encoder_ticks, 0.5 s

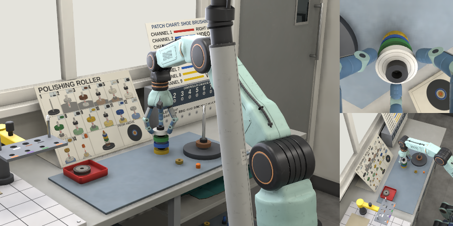R joints 12 38 60 2 72 -33, 592 -125 900, -1 0 -100, 94 35 -1, 57, tips 0 -36 146, 31 19 146, -32 18 147. Torso joints 163. Base. Camera -673 877 1457, 74 -61 -29, -64 -77 0
2183,2476,2736,2074,2862,1675,57,0,-36,146,31,19,146,-32,18,147,163,0,0,2048

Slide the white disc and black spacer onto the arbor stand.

2183,2472,2737,2074,2864,1676,70,0,-44,146,38,22,146,-37,21,147,163,0,0,2048
